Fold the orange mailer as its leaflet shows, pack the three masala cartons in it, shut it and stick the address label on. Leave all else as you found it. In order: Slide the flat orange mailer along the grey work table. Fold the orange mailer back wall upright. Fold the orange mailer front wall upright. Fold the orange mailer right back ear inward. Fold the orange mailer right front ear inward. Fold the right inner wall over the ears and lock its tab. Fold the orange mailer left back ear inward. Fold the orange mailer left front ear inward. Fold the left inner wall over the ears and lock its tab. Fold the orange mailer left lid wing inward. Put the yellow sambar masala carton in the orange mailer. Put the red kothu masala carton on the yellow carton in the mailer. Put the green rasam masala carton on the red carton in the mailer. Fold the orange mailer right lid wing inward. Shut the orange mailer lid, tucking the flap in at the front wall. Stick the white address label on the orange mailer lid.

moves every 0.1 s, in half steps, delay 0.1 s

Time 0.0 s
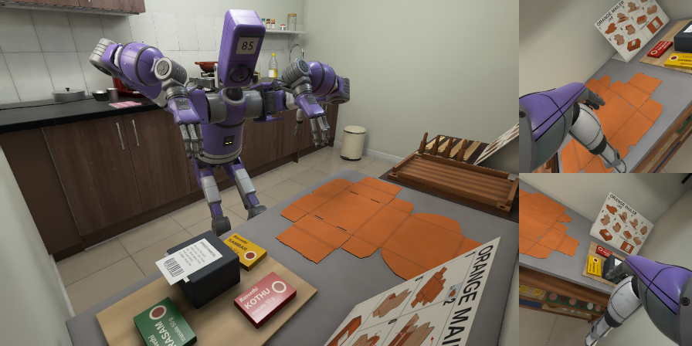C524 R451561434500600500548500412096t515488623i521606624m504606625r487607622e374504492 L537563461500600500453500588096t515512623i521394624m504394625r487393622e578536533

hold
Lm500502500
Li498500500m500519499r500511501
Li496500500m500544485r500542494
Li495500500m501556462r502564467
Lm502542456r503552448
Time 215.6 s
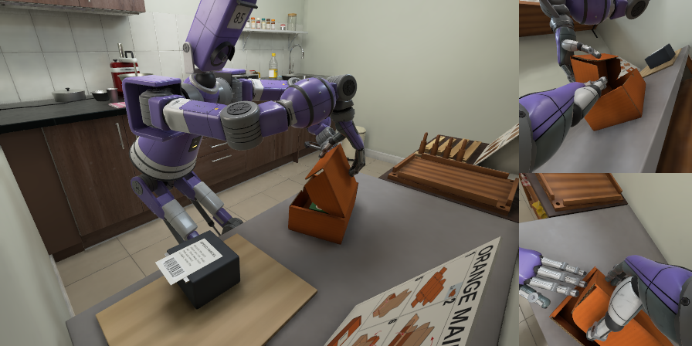C524 R558576440466593511589536472086t515496624i521597625m504597625r488597622e487539406 L561605468494582443501557582029t555396574i527356597m505349605r482355597e538542571

R489516506499500490500t500505501
R494512503 Lm500497496
Ri501494501 Lm500497497
hold
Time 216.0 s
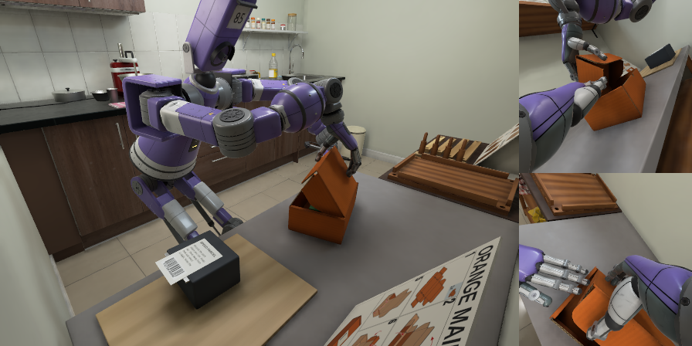C524 R556578441473596509591528471086t516496624i520597625m504597625r488597622e485541403 L561605468494582443501557582030t555396574i527356597m504347603r482355597e538542571

Rt499505501
L507486524499496496500m500497496
Rm499500501 L515470558497490491500m500498497
L514472557497490491500m500500499
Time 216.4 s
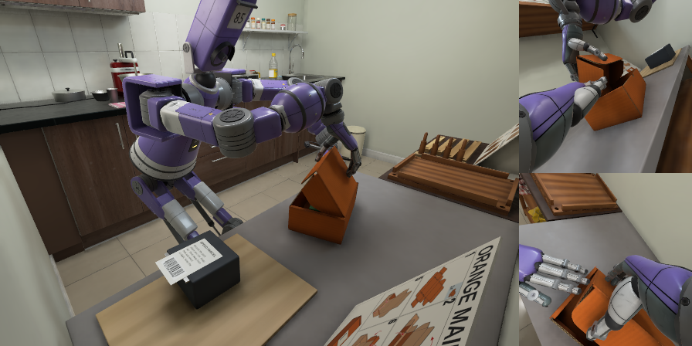C524 R556578441473596509591529471086t516496624i521597625m504597625r488597622e485541403 L562603472497581442500558581031t555396574i527356597m504344599r482355597e535540577

Rt499506501 L505488525m500503503
hold
hold
hold
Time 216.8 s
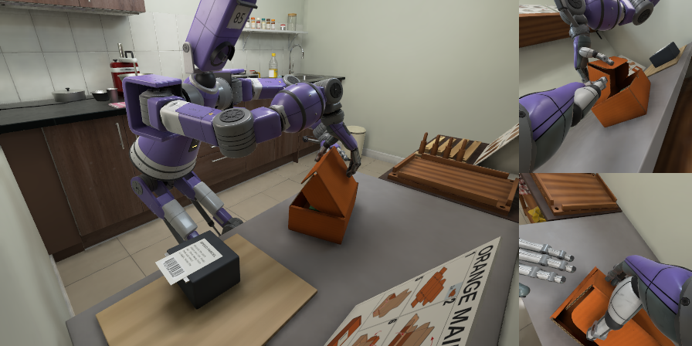C524 R556578441473596509591529471086t515496625i521597625m503597626r488597622e485541403 L563600477501581441499559581030t555396574i527356597m504346601r482355597e533540580

Ri502494502m501499500
hold
L501502501
Rt499504501i501497501m500500499r500497500
Rt500507501i500497500m500499500r500495500
Rt500508501r500496500
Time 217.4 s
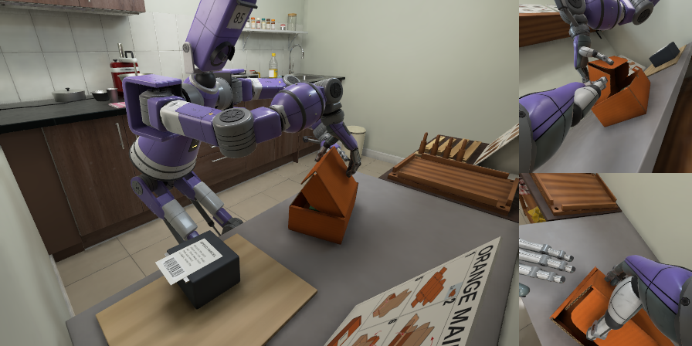C524 R556578441473596509591529471086t515496625i521597626m504597625r488595622e485541403 L563601477501581441499559581030t555396574i527356597m504346601r482355597e533540580

hold
Rt500506501i500496501m500499500
Rm500498500
hold
Lt509506503i499504504m500502502
Lt522530519i497514514m500512511r501505505
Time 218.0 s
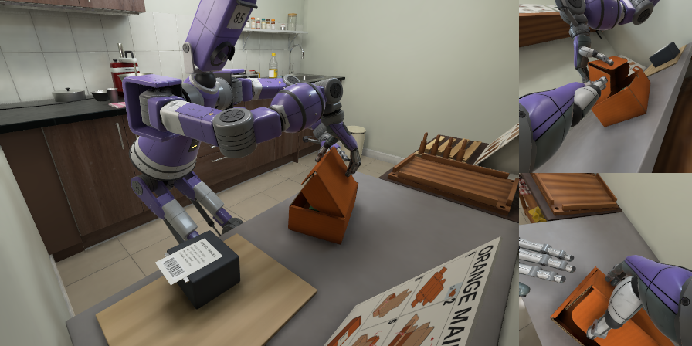C524 R556578441473596509591529471084t515498625i520597625m504597625r488593622e485541403 L564601477501581441499559581030t557397575i526357598m504347602r482355597e533540580

Lt516559537i496523520m500522518r503515514
Lt485584546i496530521m500534520r504523518
Lt446588533i497522513m500529513r504528517
Lt448561515i498516508m500521507r502516509
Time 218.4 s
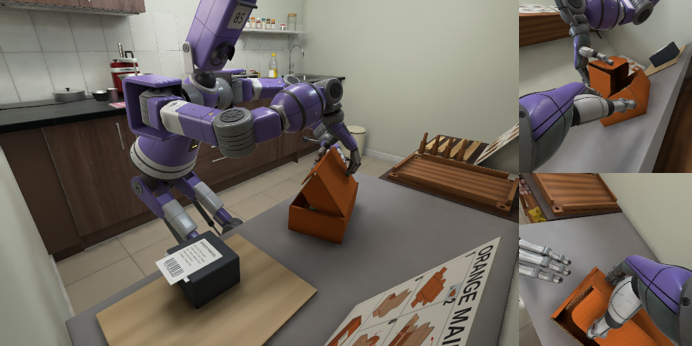C524 R556578441473596509591529471084t515498625i520597625m504597625r488593622e485541403 L564601477501581441499559581080t555479623i522387621m504380623r486378616e533540580

Lt466531501m500513502r501515506
Lt488513497
Lt491506498
L509498492504498501500t494495500i500509501m500507500r500507501
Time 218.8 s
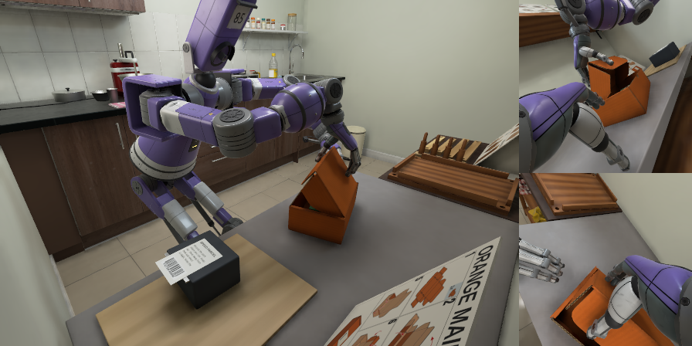C524 R556578441473596509591529471084t515498625i520597626m504597625r488593622e485541403 L564601477501581441499559581096t519511624i521394624m504393625r487393622e533540580

L524490479517496506500t496487501i500514501m500511500r500511500
L534484469525492509500t499485501i500514501m500511500r500512500
L540480466528490509500t499488500i500512500m500511500r500511500
L543478466530490510500t499489500i500512500m500512500r500512500e525428428
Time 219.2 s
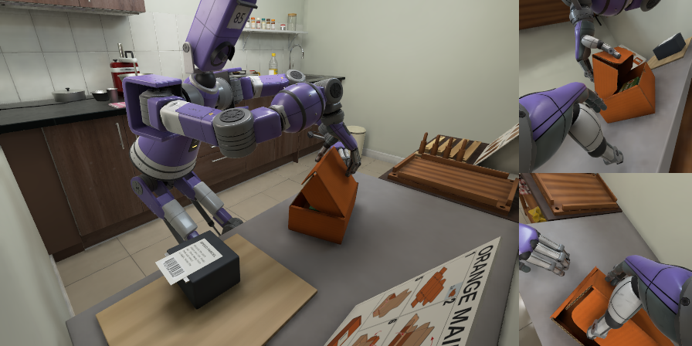C524 R556578441473596509591529471084t515498625i520597626m504597625r488593622e485541403 L569599473499588452493548588077t516498625i521409625m504404625r487404622e537533574

L547474465531490509500t500490500m500512500r500512500e519428422
Rt499505501i501496501m500499500 L548474464530488507500t500495500m500510500r500510500e513434417
L548472461528488509500t500497500i500502500m500505500r500505500e509442407
L547474459528490509500i500502500m499500500e505454402
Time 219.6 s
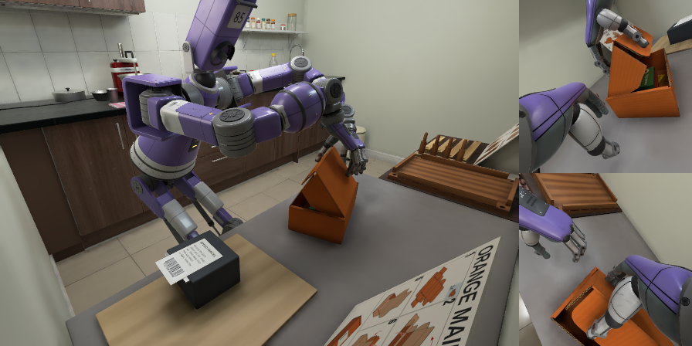C524 R556578441473596509591529471084t515497625i520597626m504597625r488593622e485541403 L580593465495597475483524595054t515488625i521419625m505418626r487418622e542516552

L548474458530490507500t500492499i500506499m500501499r500501500e501464398
L536492456524490507500t500501500i501500500m500501500e501490415
L510518451513494504500t500501500i500498500m500502500e507522442
L490538448t500503500e510538465
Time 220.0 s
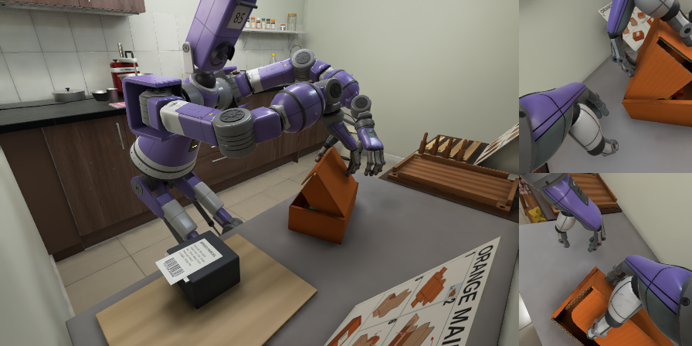C524 R556578441473596509591529471084t515498625i520597626m504596625r488593622e485541403 L586591456491599491476507597051t515486624i521421625m504419625r487419622e543514534

L485546445i500499500e510544468
L479540450e504532473
L469526457e500514480
L463516471e500504494
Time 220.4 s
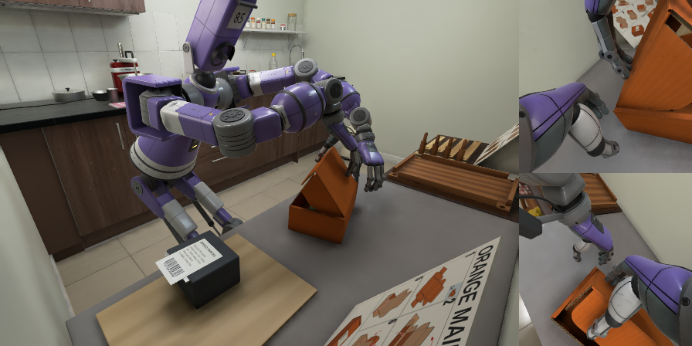C524 R556578441473596509591529471084t515497625i520597626m504596625r488593622e485541403 L581600446491599491476507597052t515487624i521420625m504419625r487419622e544521528

L469506494e500494511
L476504507
hold
hold
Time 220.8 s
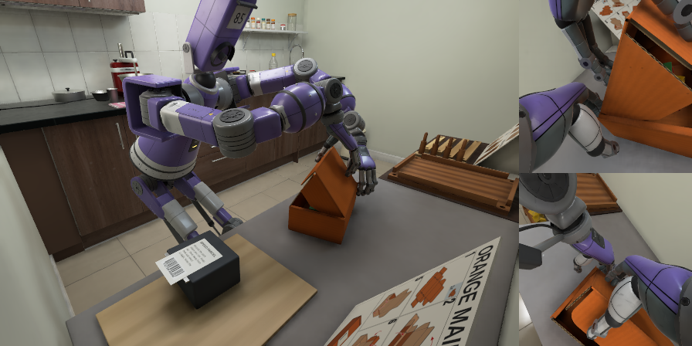C524 R556578441473596509591529471084t515497625i520597626m504596625r488593622e485541403 L576600445491599491476507597052t515487624i521420625m504420625r487419622e544519529

hold
hold
R496514501497498494500
R490520504493498484500
R487522504492498480500
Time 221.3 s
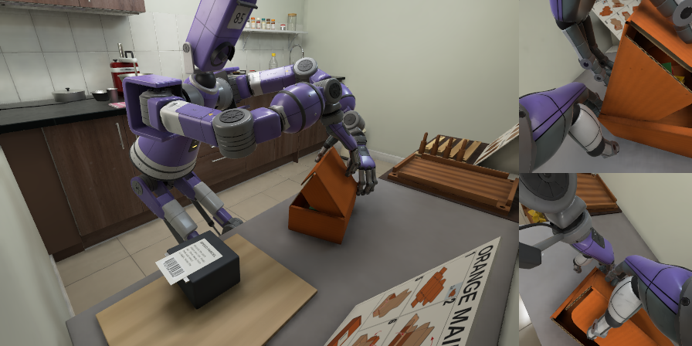C524 R555579441477597507592524471084t515497625i520597626m504596625r488593622e483543401 L577600445491599491476507597052t515487624i521420625m504420625r487419622e544519529

R487524504493498479500
R490524504494498480500
R493522504493500482500
R494522503494500483500
